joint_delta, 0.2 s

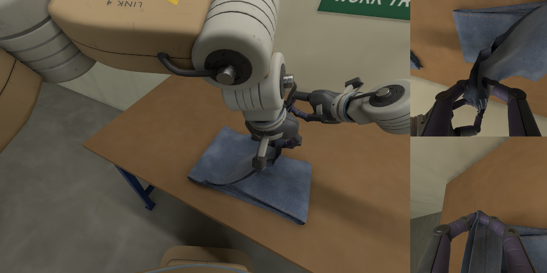R joints 120 52 -116 127 -44 -31 -75, 505 -232 1006, 75 26 -61, -32 -67 -67, 0, tips 0 -10 145, 0 5 143. L joints 115 -13 -91 88 -61 -2 87, 362 -161 1005, 29 -46 -84, 39 85 -34, 2, tips 0 10 143, 0 -8 143. Torso joints 452. Base. Head 3 49. Camera 103 -1 1319, 66 4 -75, 6 -100 0

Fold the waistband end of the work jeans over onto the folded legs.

R499498500498500500500500t500530480i500461470 L499502501503501499500498t500474483i500537473 B498496500
